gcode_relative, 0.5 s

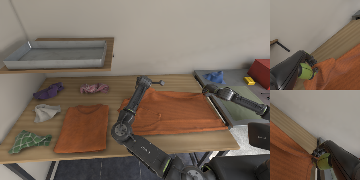R 660 -148 57, 37 0 -93, 93 0 37, 0, tips 17 43 122, 22 59 126, 3 58 125, -13 52 122, -28 54 110. L 652 316 139, 26 -2 -97, -96 6 -26, 0, tips 16 -45 122, 23 -59 126, 4 -59 125, -12 -53 122, -28 -55 109. Base. Camera -123 436 777, 76 -5 -65, -6 -100 1

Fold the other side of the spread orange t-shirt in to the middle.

T1 G91 G1 X-3.2 Y-0.6 Z0.1 A-0.2 B-1.3 C0.0 S0.0
T2 G91 G1 X-11.6 Y-0.6 Z-1.3 A-0.3 B-1.3 C2.0 S0.0
M100 (base) 0.3 0.1 0.0
